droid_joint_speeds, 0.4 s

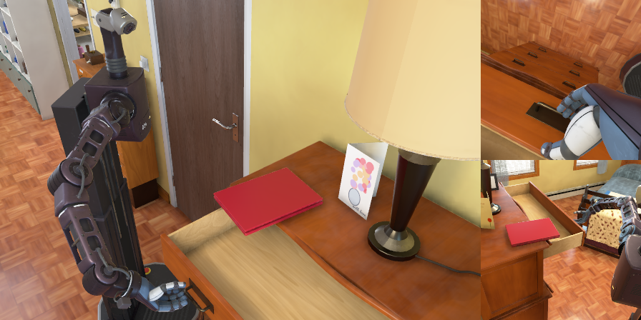R joints 30 92 -72 51 1 58 -105, 383 -617 1165, 93 37 -3, -3 -1 -100, 48, tips 13 9 104, 17 70 105, 4 69 105, -10 70 102, -23 71 91. Torso joints 885. Camera 594 -1233 1998, -9 82 -56, 99 11 0

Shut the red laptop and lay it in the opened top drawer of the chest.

[0.17, 0.22, 0.33, 0.22, -0.30, 0.36, 0.23, 0.41, 0.000, 0.000, 0.000, 0.000, 0.000, 0.000, 0.000, 0.000, 0.000, 0.000, 0.000, 0.000, 0.000, 0.000, 0.000, 0.000]
